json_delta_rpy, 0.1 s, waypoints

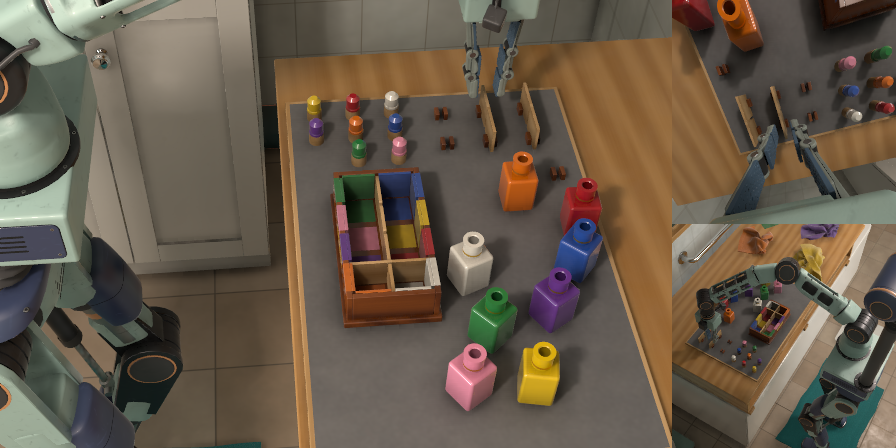R 619 217 80, 0 0 -100, -100 0 0, 24. Base. Camera 333 -857 1037, 5 65 -76, 100 -8 0

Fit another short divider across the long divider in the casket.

{"arm": {"position": {"x": 1.4, "y": 2.5, "z": -0.7}, "rotation": {"roll": 0.3, "pitch": -0.2, "yaw": 0.2}}, "base": {"forward": 0.3, "left": 0.5, "turn_left": 0.0}}
